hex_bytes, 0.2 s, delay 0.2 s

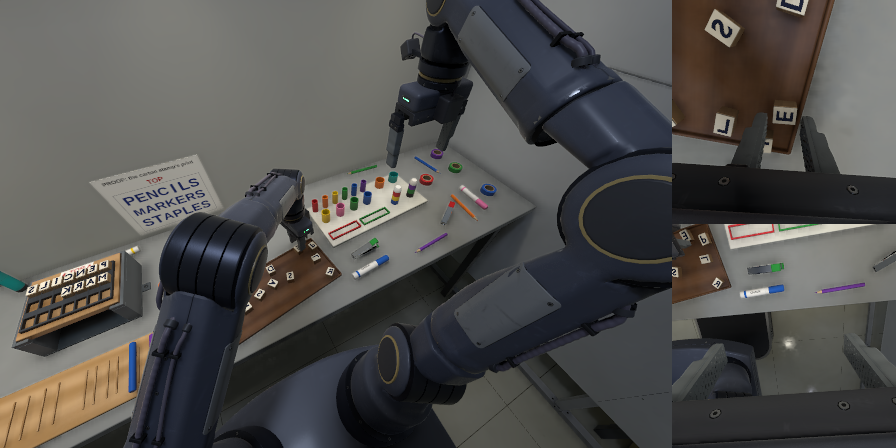R 156 271 412, 0 100 0, 89 0 46, 110. L -115 597 438, 0 100 0, -70 0 72, 31. Base. Camera 648, 0 76 65, 100 0 0

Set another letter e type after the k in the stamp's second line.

8008008008008008000008057F588480180180EB86800800800
